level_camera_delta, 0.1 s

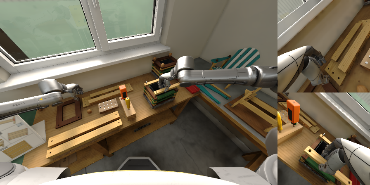R 176 476 449, 9 98 -15, -50 17 85, 19, tips 16 33 134, 25 69 135, 7 68 135, -12 66 132. L -460 558 452, 0 100 -1, 4 -1 -100, 44, tips 14 -21 134, 25 -80 135, 6 -81 136, -11 -82 131. Base. Head 0 49. Camera 670, 0 75 66, 100 0 0

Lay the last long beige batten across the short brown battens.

R499505502496500498485t500527490i499485495m500492497r500493497 L500500500500500500499t500500500i500500500r500499500 B500500500 E499500
